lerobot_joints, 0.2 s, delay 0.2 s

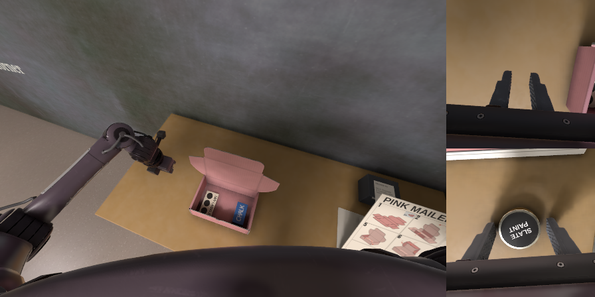R joints -27 60 -110 20 54 14 -28, -68 -711 16, 16 -6 -99, -39 -92 0, 70. L joints 32 39 -42 90 -76 -43 -90, 494 198 142, 19 -7 -98, -39 -92 -1, 24. Torso joints 923. Base. Camera 124 -7 803, 57 -4 -82, -7 -100 0
{"right_j1.pos": -26.7, "right_j2.pos": 60.2, "right_j3.pos": -110.4, "right_j4.pos": 20.1, "right_j5.pos": 53.6, "right_j6.pos": 13.9, "right_j7.pos": -28.5, "right_grip.pos": 63, "left_j1.pos": 31.9, "left_j2.pos": 38.8, "left_j3.pos": -42.5, "left_j4.pos": 89.7, "left_j5.pos": -76.1, "left_j6.pos": -42.7, "left_j7.pos": -90.5, "left_grip.pos": 22, "t1.pos": 923.1, "forward.pos": 0.0, "left.pos": 0.0, "turn_left.pos": 0.0}

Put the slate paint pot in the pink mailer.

{"right_j1.pos": -26.8, "right_j2.pos": 60.0, "right_j3.pos": -110.1, "right_j4.pos": 19.7, "right_j5.pos": 53.6, "right_j6.pos": 14.2, "right_j7.pos": -28.4, "right_grip.pos": 58, "left_j1.pos": 31.9, "left_j2.pos": 38.8, "left_j3.pos": -42.5, "left_j4.pos": 89.7, "left_j5.pos": -76.1, "left_j6.pos": -42.7, "left_j7.pos": -90.5, "left_grip.pos": 22, "t1.pos": 923.1, "forward.pos": 0.0, "left.pos": 0.0, "turn_left.pos": 0.0}
